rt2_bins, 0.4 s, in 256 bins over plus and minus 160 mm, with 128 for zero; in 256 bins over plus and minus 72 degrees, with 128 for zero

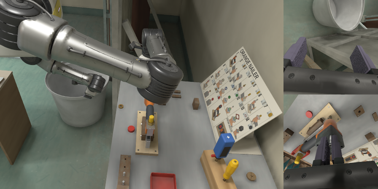R 429 -2 269, 0 0 -100, 64 77 0, 8. L 161 236 -11, -25 65 -72, 38 75 54, 94. Base. Camera 236 -800 891, 16 72 -67, 99 -14 8

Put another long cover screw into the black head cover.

0 128 128 121 128 128 128 255 128 128 128 128 128 128 0 128 128 128
